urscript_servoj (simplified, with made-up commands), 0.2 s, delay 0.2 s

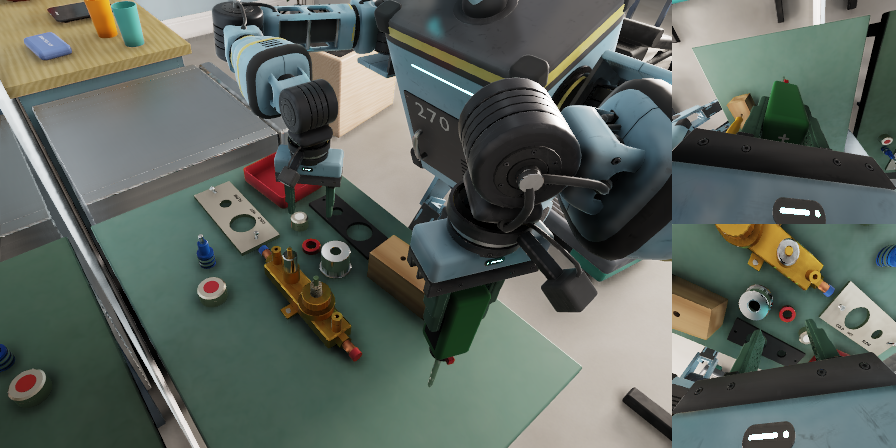R joints 118 22 -92 109 -86 89 40, 424 -46 974, 0 -1 -100, 72 -69 1, 59. L joints 143 53 -100 93 109 -103 109, 499 327 1137, -1 0 -100, 93 -37 -1, 42. Torso joints 431. Base. Camera 767 456 1517, -45 -56 -69, -79 61 2
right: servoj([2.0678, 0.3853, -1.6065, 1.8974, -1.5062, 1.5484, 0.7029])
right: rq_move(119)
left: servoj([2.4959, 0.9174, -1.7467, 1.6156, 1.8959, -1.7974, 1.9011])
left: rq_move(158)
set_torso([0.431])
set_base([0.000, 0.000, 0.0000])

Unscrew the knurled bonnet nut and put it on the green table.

right: servoj([2.1578, 0.1798, -1.5756, 1.5880, -1.4041, 1.5993, 1.2910])
right: rq_move(112)
left: servoj([2.4993, 0.9166, -1.7446, 1.6138, 1.8979, -1.8007, 1.9011])
left: rq_move(186)
